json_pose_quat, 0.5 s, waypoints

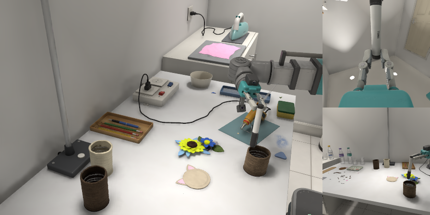R 510 305 213, -47 86 -17, -87 -49 -8, 15. Camera 476 1090 612, 34 -80 -49, -91 -40 2
{"arm": {"position": [0.510, 0.305, 0.213], "rotation": [0.349, -0.673, 0.364, 0.541], "gripper": 0.015}}

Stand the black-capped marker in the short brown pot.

{"arm": {"position": [0.495, 0.304, 0.214], "rotation": [0.325, -0.661, 0.382, 0.558], "gripper": 0.000}}
